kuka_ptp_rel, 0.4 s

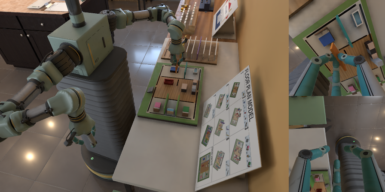R joints 116 93 -102 132 -126 126 20, 280 -432 210, 0 0 -100, -91 42 0, 44, tips 0 -30 147, 26 15 147, -26 15 147. L joints 76 54 -76 116 -141 122 25, 444 284 132, 3 6 -100, 99 12 3, 1, tips 0 11 145, 5 -5 144, -5 -5 143. Torso joints 389. Base. Camera 726 -774 928, -32 64 -70, 92 38 -8

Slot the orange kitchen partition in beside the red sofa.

R: PTP_REL {A1 0.06, A2 0.07, A3 0.07, A4 0.18, A5 -0.02, A6 0.12, A7 0.04}
R: GRIP(43.6)
L: PTP_REL {A1 -2.28, A2 -7.02, A3 -1.60, A4 -4.41, A5 -2.70, A6 -1.64, A7 3.45}
L: GRIP(22.6)
